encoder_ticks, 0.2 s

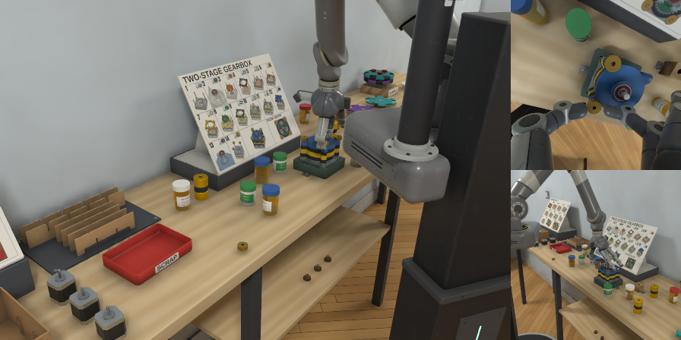R joints -37 40 -36 126 43 26 -4, 502 20 111, 8 -7 -99, 77 -63 11, 24, tips 0 -25 158, 30 124 158, 0 23 160, -30 120 161. Torso joints 894. Base. Camera -662 644 647, 85 -29 -44, -32 -95 1
1624,2501,1642,3484,2533,2349,1999,24,0,-25,158,30,124,158,0,23,160,-30,120,161,894,0,0,2048

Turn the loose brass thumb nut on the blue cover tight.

1623,2501,1642,3484,2534,2349,1999,25,0,-25,158,30,124,157,0,23,160,-30,123,158,894,0,0,2048
